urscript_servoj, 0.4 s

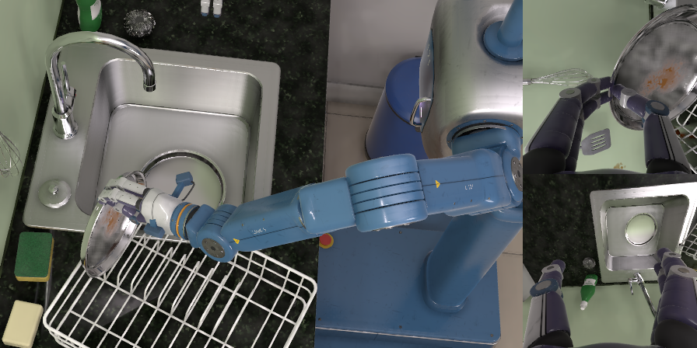R joints 151 -4 86 4 -65 -89, 580 -200 533, 0 0 -100, 1 100 0, 126, tips 0 -75 146, 12 74 147, -12 74 147. L joints 141 27 105 -54 33 12, 714 264 490, 86 -36 -36, -33 14 -93, 0, tips 0 11 144, 12 -3 145, -12 -2 145. Torso joints 814. Camera 518 914 1842, -4 -47 -88, -99 -8 8
servoj([2.6370, -0.0678, 1.4931, 0.0625, -1.1279, -1.5505]) # right
rq_move(0) # right
set_thumb([0.000, -0.075, 0.146]) # right
set_index([0.012, 0.074, 0.147]) # right
set_middle([-0.012, 0.074, 0.147]) # right
servoj([2.4569, 0.4736, 1.8343, -0.9472, 0.5843, 0.2066]) # left
rq_move(255) # left
set_thumb([0.000, 0.011, 0.144]) # left
set_index([0.012, -0.003, 0.145]) # left
set_middle([-0.012, -0.002, 0.145]) # left
set_torso([0.814])

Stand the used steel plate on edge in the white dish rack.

servoj([2.6370, -0.0686, 1.4929, 0.0631, -1.1279, -1.5503]) # right
servoj([2.4314, 0.4938, 1.8207, -1.0285, 0.6022, 0.2415]) # left
rq_move(254) # left
set_thumb([0.000, -0.011, 0.132]) # left
set_index([0.012, 0.014, 0.136]) # left
set_middle([-0.012, 0.015, 0.136]) # left
